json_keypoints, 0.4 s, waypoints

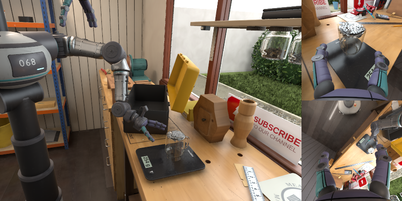R 325 23 467, 0 0 -100, 0 100 0, 83, tips 0 -50 96, 8 49 97, -8 49 97. L 483 196 100, 94 1 -34, 1 -100 0, 83, tips 0 50 96, 8 -49 97, -8 -49 97. Camera 722 -346 462, -42 83 -37, 89 46 3
{"right": {"points": [324.9, 22.6, 587.1, 324.9, -28.9, 467.0, 324.7, 74.3, 467.1], "thumb": [0.0, -49.8, 96.1], "index": [7.6, 49.0, 96.9], "middle": [-7.6, 49.0, 96.9]}, "left": {"points": [370.0, 194.7, 140.3, 483.4, 144.4, 99.5, 482.3, 247.6, 99.5], "thumb": [0.0, 50.0, 96.0], "index": [7.6, -49.3, 96.7], "middle": [-7.6, -49.3, 96.7]}}

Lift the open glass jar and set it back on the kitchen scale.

{"right": {"points": [324.8, 22.6, 587.0, 324.8, -28.9, 467.0, 324.6, 74.3, 467.1]}, "left": {"points": [441.0, 196.3, 116.7, 554.4, 146.0, 75.7, 553.3, 249.2, 75.8]}}
